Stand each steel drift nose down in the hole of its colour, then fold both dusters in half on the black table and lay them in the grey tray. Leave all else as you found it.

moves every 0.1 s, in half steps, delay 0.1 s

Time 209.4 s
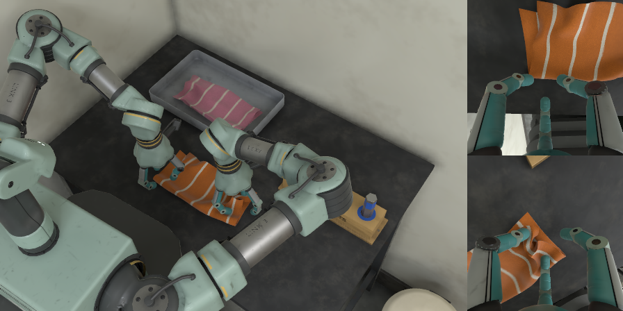C555 R491784415515598489487491401063t500459646i533519647m466520646e532705376 L440775432500600500600500491044t500530647i526485647m474485646e385687465

Rt500491501i505503500m490506501
R504500495t500492500
Rt500491500i505503500m490506500
R502500494m491505500
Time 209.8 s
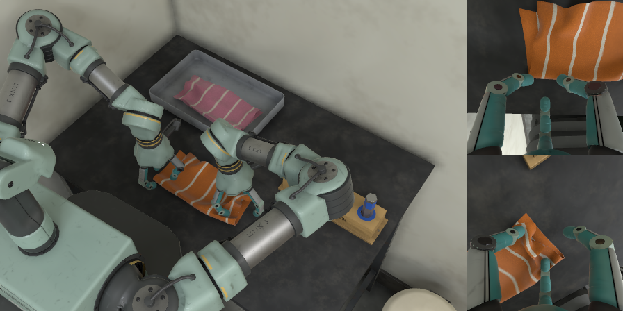C555 R492784415515598489487491401077t500451646i538522647m460523646e533705376 L440775432500600500600500491044t500530647i526485647m474485646e385688465

R502500494t500493500i505503500m490506500
R502500494m491505500
R502500494t500494500i505503500m490505500
R502498494
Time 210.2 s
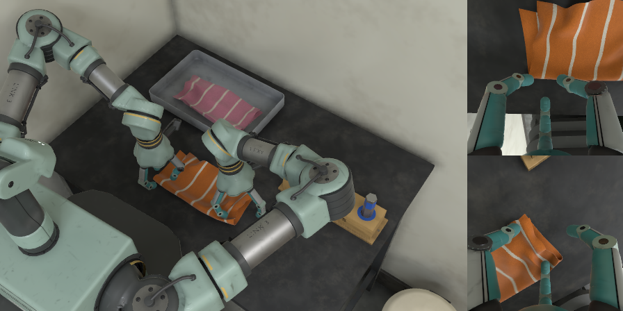C555 R493784414515598489487491401089t500445646i543525647m453527646e533705375 L440775432500600500600500491044t500530647i526485647m474485646e385688465

hold
R502500496t500503500i495497500m503498501
Rt500509500i490494499m511494500
Rt500514499i484491497m518490499
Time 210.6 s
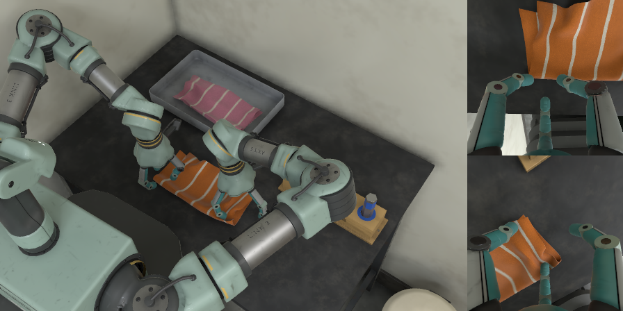C555 R493783414514598489487491401087t500446646i540523647m453527646e533705375 L440775432500600500600500491044t500530647i526485647m474485646e385687465

Rt500514499i485491497m519489498
Rt500510499m512493498
R499498497t500507500i495497500m506497500
Rt500505500i498499501
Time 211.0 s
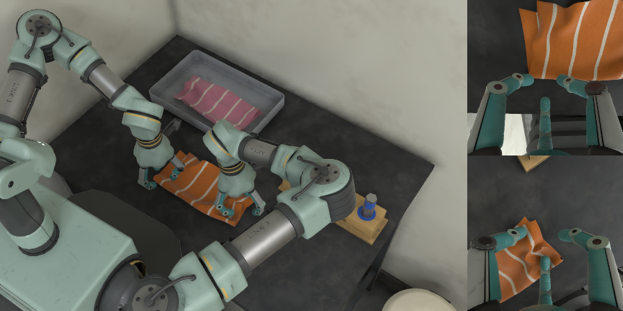C555 R493784414515598489487491401054t500460645i526515644m470517645e533705375 L440775432500600500600500491044t500530647i526485647m474485646e385687465

Rt500490501i516509503m488507502
Rt500483501i519511502m484509501
Rt500481501
Rt500486500m489506500
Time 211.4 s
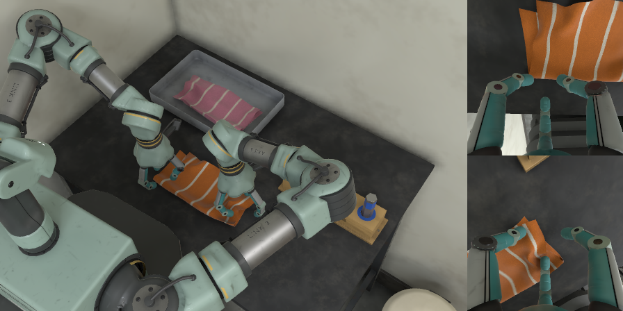C555 R493784414515598489487491401078t500450647i540523647m461522646e533705375 L440775432500600500600500491044t500530647i526485647m474485646e385687465

Rm491505501
Rm493504500
Rt500498499m494504500
Rt500501500m494503500
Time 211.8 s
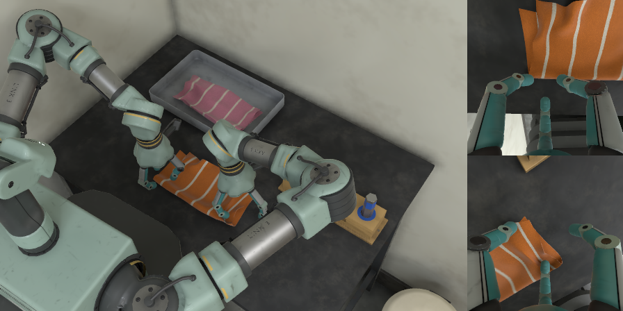C555 R493783414515598489487491401092t500440646i544526646m455526646e533705375 L440775432500600500600500491044t500530647i526485647m474485646e385687465

Rt500505500
Rt500506500
Rt500506500
hold
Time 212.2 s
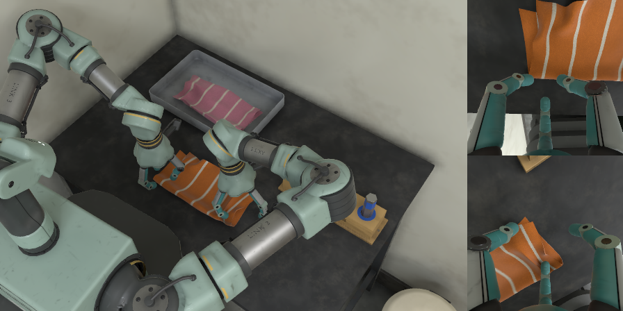C555 R493783414515598489487491401090t500446646i544526646m454527646e533705375 L440775432500600500600500491044t500530647i526485647m474485646e385687465

hold
Rm497501501
Ri499500500
R499496497t500509500i492495500m507495500
R499490497t500503500i496498500m504497500
R497480497501498498500t500509499i488493498m513492498
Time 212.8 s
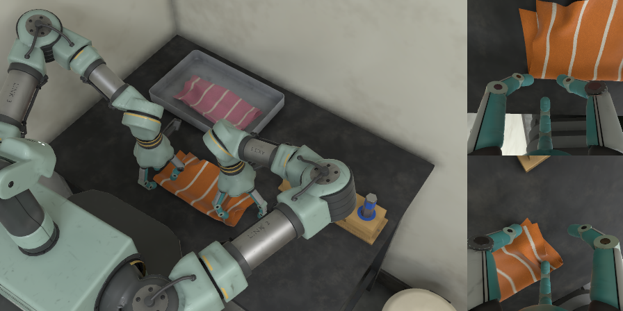C555 R493783414515598489487490401079t500453646i540523647m457525647e533705375 L440775432500600500600500491044t500530647i526485647m474485646e385687465

R493468497502494501500t500516498i481489496m520488496 L500498500
R485462494503484503500t500518497i479488495m521488495 L502498501
R474462489506472507500t500517497i482490495m518490495 L504500502
R472472488505470509500t500500502i502501503m499501503 L506502502
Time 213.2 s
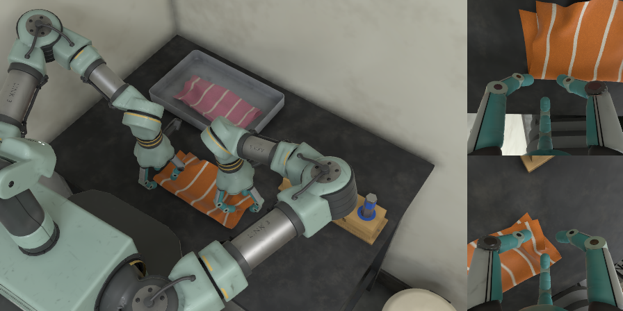C555 R491779413514599491493492401034t500471644i519511642m479512642e534702374 L440775433500600500600500492044t500530647i526485647m474485646e385688465

R478484491504476506500t500498503m495503505
Rt500500501i501501502m500500502
Rt500500501i503502502m498501502
Rm498501501
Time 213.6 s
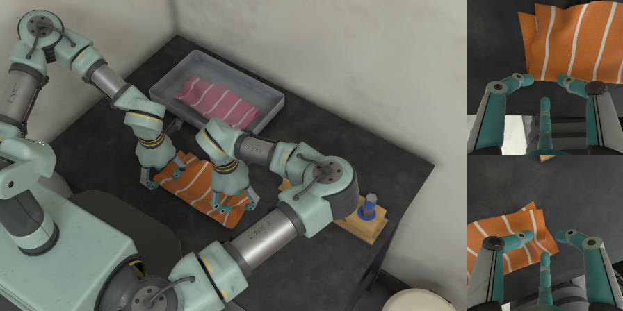C555 R489777413512599494504493400039t500471646i523513645m477513646e534701373 L441776433500600500600500491044t500530647i526485647m474485646e386688465

Rt500499501i504502501
R493498495501496503500 L499500497
R486500492503488503500 L500502500
R473506487503474508500 L504508502500502500500
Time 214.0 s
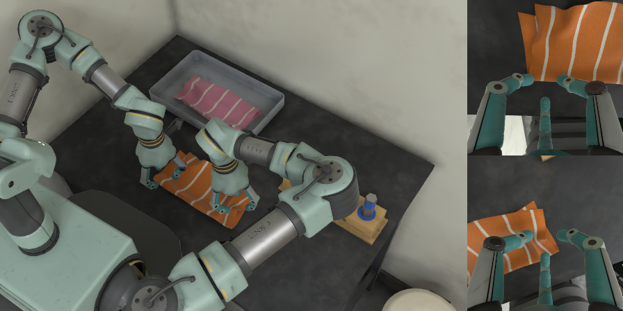C555 R488777412511599494506494400045t500470647i526515646m474515647e534701373 L441776433500600500600500491044t500530647i526485647m474485646e386688465

R460510481505460513500 L507512503500504500500
R453518478506454518500 L507522503
R452524475506452518500 L507530503500504500500
R461530479505460515500 L506534502
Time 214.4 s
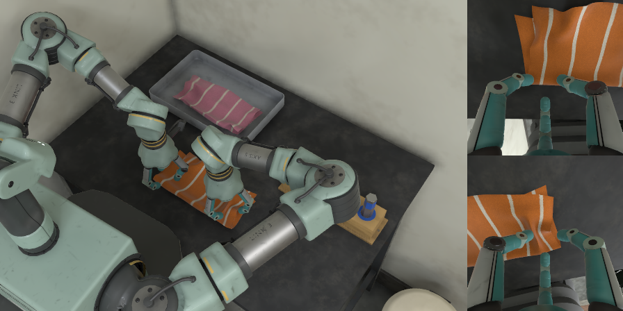C555 R481780409504600499531498405045t500470647i527515646m474515647e535704372 L442780434500600500599500489044t500530647i526485647m474485646e387690465

R471532486502472510500 L504534502
R482528490501484507500 L502528501
R491520496 L500520500
L498510499
